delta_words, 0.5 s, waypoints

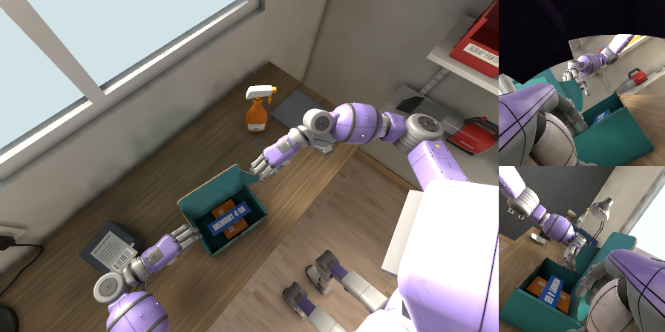R 61 652 252, -36 89 -29, -75 -46 -48, 42, tips 15 17 124, 22 75 126, 3 73 125, -12 77 122. L -164 720 64, 52 75 41, -56 66 -50, 44, tips 15 -17 124, 21 -75 125, 3 -77 125, -13 -77 121. Base. Camera 1577, 1 92 40, 100 -1 0

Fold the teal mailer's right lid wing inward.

R left 18 down 2 near 22 tipaway 0 open 4t500501500i499501500m502506501r500500500 L down 9 near 1 tipnear 1 tipleft 1 close 14t500500500i500503500m500511498r500500500 B500500500
